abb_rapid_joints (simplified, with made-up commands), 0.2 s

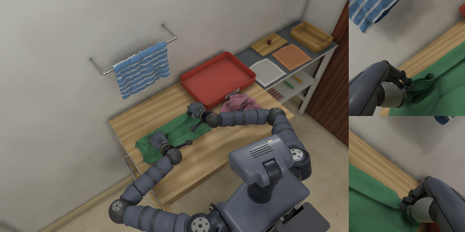R joints 63 36 -70 108 15 -75 69, 633 -111 847, 40 1 -92, 92 0 40, 0, tips 13 48 123, 22 52 126, 2 51 126, -12 49 121, -28 51 109. L joints 78 42 -88 121 16 -79 86, 584 117 866, 45 0 -89, -89 0 -45, 0, tips 16 -53 119, 25 -54 125, 4 -51 123, -12 -52 122, -28 -53 109. Torso joints 556. Base. Camera -125 369 2099, 52 -26 -81, -55 -83 -8
T_ROB_R: MoveAbsJ [63.2,35.8,-69.7,108.2,15.0,-75.0,69.5], v10, fine, tool0;
T_ROB_R: g_MoveTo 0.0;
T_ROB_R: Set_thumb [13.4,48.1,123.0];
T_ROB_R: Set_index [22.0,51.9,126.1];
T_ROB_R: Set_middle [2.0,51.1,125.6];
T_ROB_R: Set_ring [-12.3,49.0,121.4];
T_ROB_R: Set_little [-27.7,50.7,109.4];
T_ROB_L: MoveAbsJ [77.9,42.2,-88.2,120.8,15.8,-79.3,85.6], v10, fine, tool0;
T_ROB_L: g_MoveTo 0.0;
T_ROB_L: Set_thumb [15.9,-53.1,119.0];
T_ROB_L: Set_index [24.8,-53.8,125.1];
T_ROB_L: Set_middle [3.9,-51.1,123.1];
T_ROB_L: Set_ring [-12.4,-51.6,121.8];
T_ROB_L: Set_little [-27.7,-53.3,109.4];
Set_torso [555.8];
Set_base [0.0,0.0,0.0];

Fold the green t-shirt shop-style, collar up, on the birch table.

T_ROB_R: MoveAbsJ [64.3,35.3,-69.0,107.4,18.8,-76.3,67.7], v30, fine, tool0;
T_ROB_R: g_MoveTo 2.0;
T_ROB_R: Set_thumb [15.4,39.1,124.0];
T_ROB_R: Set_index [21.0,53.9,125.1];
T_ROB_R: Set_middle [4.0,54.1,124.6];
T_ROB_R: Set_ring [-12.3,54.0,121.4];
T_ROB_R: Set_little [-27.7,55.7,109.4];
T_ROB_L: MoveAbsJ [78.8,41.7,-87.2,120.0,20.7,-79.7,83.9], v20, fine, tool0;
T_ROB_L: g_MoveTo 9.1;
T_ROB_L: Set_thumb [14.9,-33.1,124.0];
T_ROB_L: Set_index [22.5,-58.6,125.4];
T_ROB_L: Set_middle [4.1,-59.2,125.1];
T_ROB_L: Set_ring [-12.4,-59.6,121.8];
T_ROB_L: Set_little [-27.7,-60.3,109.4];
Set_base [0.2,0.0,0.0];
